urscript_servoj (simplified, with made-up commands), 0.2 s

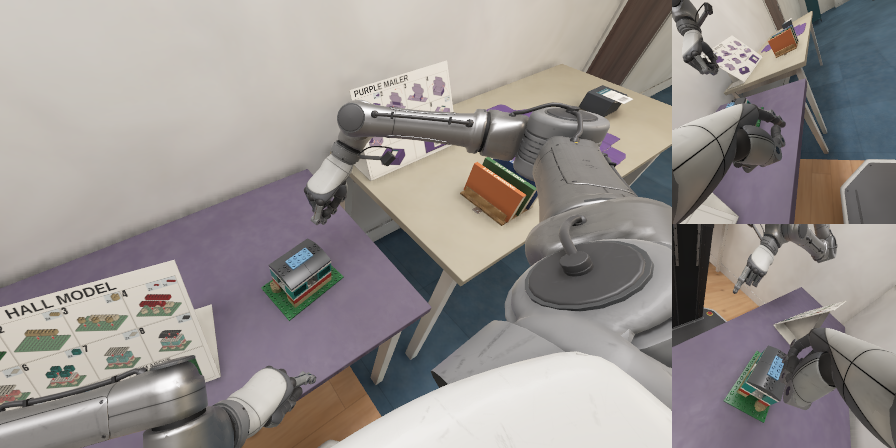R joints 43 67 -49 103 109 -68 -65, 558 -303 219, 1 0 -100, -15 99 0, 0, tips 25 66 94, 24 59 108, 6 44 69, -11 41 63. L joints 50 35 -87 132 -158 62 -124, 272 -34 128, -8 -6 -99, -50 87 -1, 0, tips 27 -85 102, 31 -119 131, 5 -43 71, -11 -40 63. Torso joints 823. Base. Camera 121 -44 778, 55 -35 -75, -54 -84 0
right: servoj([0.7567, 1.1709, -0.8498, 1.7955, 1.8979, -1.1921, -1.1389])
right: rq_move(255)
right: set_thumb([0.025, 0.066, 0.094])
right: set_index([0.024, 0.059, 0.108])
right: set_middle([0.006, 0.044, 0.069])
right: set_ring([-0.011, 0.041, 0.063])
left: servoj([0.8773, 0.6039, -1.5241, 2.2997, -2.7502, 1.0794, -2.1707])
left: rq_move(255)
left: set_thumb([0.027, -0.085, 0.102])
left: set_index([0.031, -0.119, 0.131])
left: set_middle([0.005, -0.043, 0.071])
left: set_ring([-0.011, -0.040, 0.063])
set_torso([0.823])
set_base([0.000, 0.000, 0.0000])

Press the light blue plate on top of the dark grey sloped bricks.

right: servoj([0.7687, 1.2194, -0.8254, 1.7954, 1.9547, -1.2321, -1.1587])
right: set_thumb([0.024, 0.065, 0.103])
right: set_index([0.024, 0.051, 0.074])
right: set_ring([-0.010, 0.040, 0.063])
left: servoj([0.8778, 0.6048, -1.5240, 2.2998, -2.7497, 1.0787, -2.1708])
left: set_middle([0.005, -0.043, 0.069])
set_base([0.000, 0.000, 0.0002])
